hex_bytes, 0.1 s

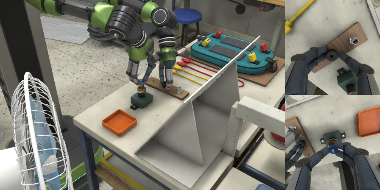R -9 549 837, 0 100 0, -77 0 -64, 11, tips 0 -15 145, 12 14 146, -12 13 146. L 83 618 916, 0 100 -1, 15 -1 -99, 30, tips 0 24 146, 12 -23 146, -12 -24 147. Base. Camera 647, -1 59 81, 100 1 0

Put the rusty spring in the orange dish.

8007FF797800800800FFF80080080080080080080080080080180079A800800800DC68007C47F380082A7F38008287E7800800800
